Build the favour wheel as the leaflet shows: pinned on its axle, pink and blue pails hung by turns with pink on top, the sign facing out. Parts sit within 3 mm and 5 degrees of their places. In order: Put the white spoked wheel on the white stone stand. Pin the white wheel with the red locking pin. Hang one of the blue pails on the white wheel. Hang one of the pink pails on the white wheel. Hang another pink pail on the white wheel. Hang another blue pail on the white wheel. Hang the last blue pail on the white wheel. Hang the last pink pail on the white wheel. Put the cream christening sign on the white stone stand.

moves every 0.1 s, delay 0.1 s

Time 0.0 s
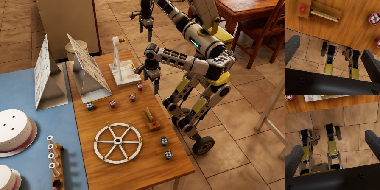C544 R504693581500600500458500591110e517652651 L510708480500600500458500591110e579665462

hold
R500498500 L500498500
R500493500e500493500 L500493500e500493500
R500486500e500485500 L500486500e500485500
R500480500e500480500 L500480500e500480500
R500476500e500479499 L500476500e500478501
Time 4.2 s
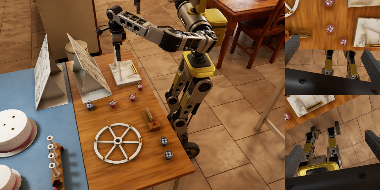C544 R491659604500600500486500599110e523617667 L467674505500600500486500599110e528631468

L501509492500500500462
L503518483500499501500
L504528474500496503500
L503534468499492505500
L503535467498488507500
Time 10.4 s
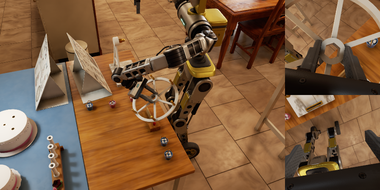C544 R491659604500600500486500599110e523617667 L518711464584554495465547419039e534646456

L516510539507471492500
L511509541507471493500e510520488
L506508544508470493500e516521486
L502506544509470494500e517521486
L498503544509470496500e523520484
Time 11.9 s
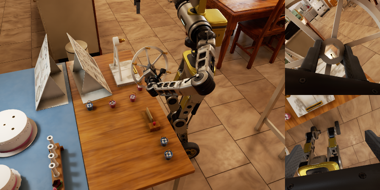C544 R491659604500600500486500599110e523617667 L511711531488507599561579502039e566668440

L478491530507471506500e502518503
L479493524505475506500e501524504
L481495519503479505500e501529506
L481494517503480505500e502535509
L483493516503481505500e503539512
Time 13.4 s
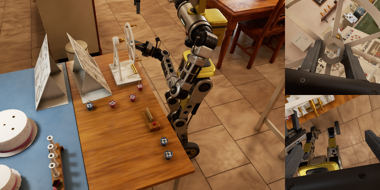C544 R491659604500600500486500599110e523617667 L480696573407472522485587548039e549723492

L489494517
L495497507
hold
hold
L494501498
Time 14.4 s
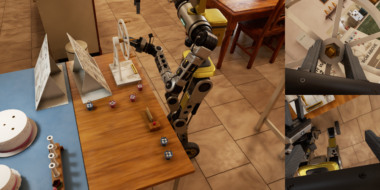C544 R491659604500600500486500599110e523617667 L471695575407471520483586548039e544722496

L492500497
L492499498
L492500497
L492500497
L492500498
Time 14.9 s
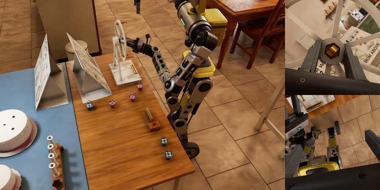C544 R491659604500600500486500599110e523617667 L466695574407471520483586548039e542721495

L493500498
L496500499
hold
hold
L499500500500500500524
hold
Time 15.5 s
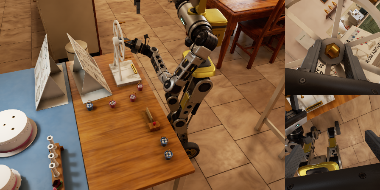C544 R491659604500600500486500599110e523617667 L465695573407471520483586548039e542721495

hold
hold
hold
hold
R495504508500501500500 L510503497
R488509518500503500500 L521506492
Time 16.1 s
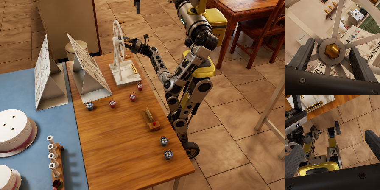C544 R490660605500600500487500599110e523618668 L466695573407471521483586548063e543721494

R482514528500508500500 L529508482e518502477
R477517535500514500500 L533509472
R475518538500516500500 L535509465500503499500
R475518540500517500500 L535509465501508497500
R475519539501516500500e505513511 L531508470503517495500
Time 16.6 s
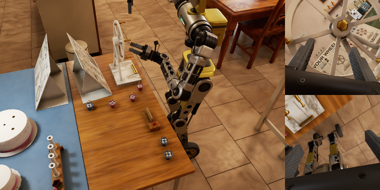C544 R478669624500600499511501599110e525628677 L484700558407473526488586549063e556719475

R476518536501514500500e504510508 L526508477504524492500
R481513528500509500500e502508506 L521507483504528490500
R487509520500504500500 L519506488503529490500
R493505510 L517505490501526491500
L515505490500522492500
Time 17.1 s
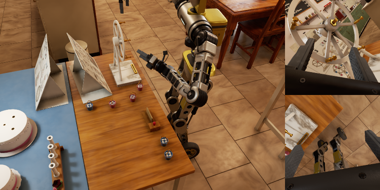C544 R469675638501600500526500597110e526632680 L496703549427485566528582550063e567696449

L514505491499520492500e501463482
L513505491498520492500
L512504491499519493500
L513505491499519493500
L516505490497522492500
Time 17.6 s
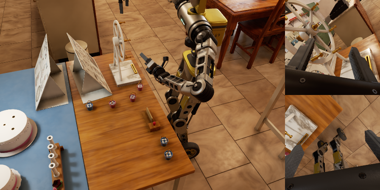C544 R469675637501600500526500597110e526632679 L503706543454495589554578532063e566677442

L518506489496524491500
L519506487495526491500
L521507484494529491480
L521507482493530492500
L521507480492530493500
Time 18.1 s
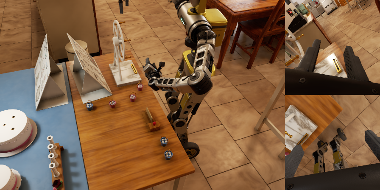C544 R469675637500600500526500597110e526632679 L514710535502509600572569492043e559665441

L520506479491531493500
L518505478490531494500
L516506476490530496500
L515507475490530497500
Re500500500 L513508474490531498500e471499516
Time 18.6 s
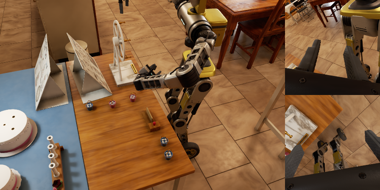C544 R469675637500600500526500597110e526632679 L523714521555525580559556442043e545660447

L511509474490531499500e473502517
L508510474490531501500
L505511473491531502500
L503512473491530503500
L501513473491530504500
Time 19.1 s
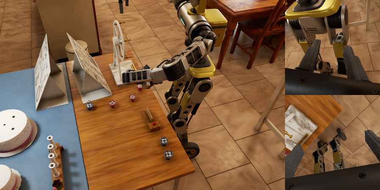C544 R469675637500600500526500597110e526632679 L526720506586539532515541410043e531660457

L499513473491531505500
L497514474492531506500
L494514474493530507500
L492514474493529508500e488494514
L491514475494529509500e491492511
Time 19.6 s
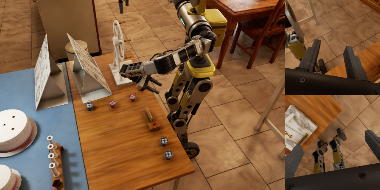C544 R469675637500600500525500597110e526631679 L524727491583550476459524412043e523658465

L489514475495530510500e494492508
L488514475496530510500e496493506
L486513476498529510500
L483513474499528510500
L481515470500527511500
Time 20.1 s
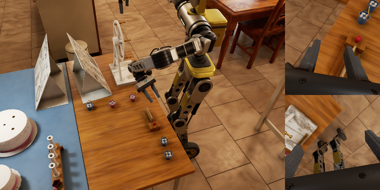C544 R469675638501600500526500597110e526632679 L516735477546560435415508447043e522654467

L484516471500521508500
L489513475500513505500e512507485
L494509484500506502500e511509486
L498504493
hold
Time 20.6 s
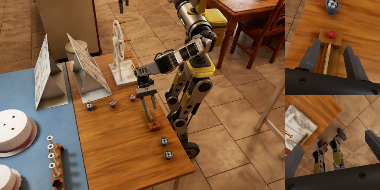C544 R469675637500600500525500597110e526631679 L511741466526564427406500467043e526656462

hold
L501501499
L503506494e506507493
L506511489501500501500e511513487
L508517483e517517484
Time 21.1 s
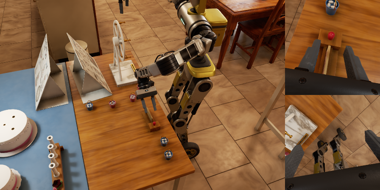C544 R469675638501600500526500597110e526632679 L512743463525564427406500467043e528659459

L509520479e517517485
L508519479e515515488
L506515483e514513490
L505511488e511511493
L503508491e506504496
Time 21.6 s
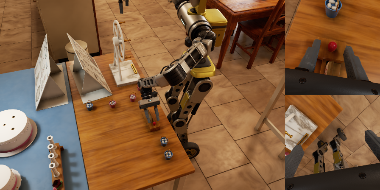C544 R469675637500600500525500597110e526631679 L516752454525564428406500467043e536667453

hold
hold
L500500500
L501500500500500500460
L500500500500500500460
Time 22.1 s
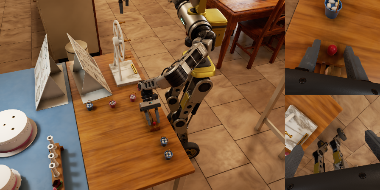C544 R469675637501600500526500597110e526632679 L517753452525564428406500467028e537668453

L500500500500500500472
hold
L500500500
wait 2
L500491500
L500481500
L500477501
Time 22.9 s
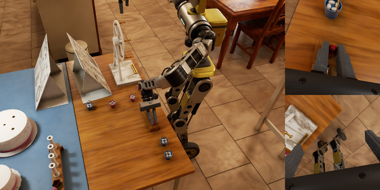C544 R469675637501600500526500597110e526632679 L516751452525564428406500467014e538665452

L498475502
L492470510500503500500
L485465519500508500500
L477465527500515500500
L471469533500521500500
